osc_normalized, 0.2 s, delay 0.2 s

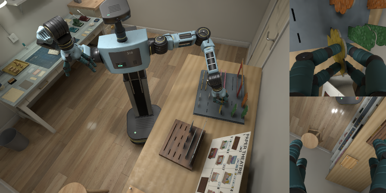R 367 -184 630, 0 0 -100, 0 100 0, 112, tips 19 -66 131, 19 66 131, -19 66 131, -19 -66 131. L 366 594 165, 14 33 -93, 37 86 36, 0, tips 19 13 131, 19 -2 127, -19 -1 127, -19 14 132. Base. Camera 998 146 1162, -61 -5 -79, 8 99 -13

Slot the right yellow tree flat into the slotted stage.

[0.000, 0.000, 0.000, 0.000, 0.000, 0.000, -1.00, 0.000, 0.000, 0.000, 0.000, 0.000, 0.000, 0.000, 0.000, 0.000, 0.000, 0.000, 0.000, 0.100, -0.253, 0.100, -0.014, 0.008, -0.025, 0.99, 0.000, 0.000, 0.000, 0.000, 0.000, 0.000, 0.000, 0.000, 0.000, 0.000, 0.000, 0.000, 0.000, 0.000, 0.000]
